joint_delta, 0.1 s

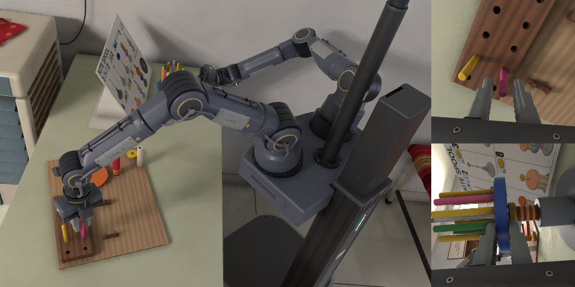R joints 21 91 37 70 52 43 -57, 577 110 110, 19 98 0, 0 0 -100, 14. L joints 68 42 -7 64 -2 54 -70, 232 728 92, 1 0 -100, 2 -100 0, 24. Torso joints 563. Base. Camera -441 1001 1100, 49 -54 -69, -64 -75 14

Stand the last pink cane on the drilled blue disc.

R500501501499500501499486 L500501500499500501500476 B500500500
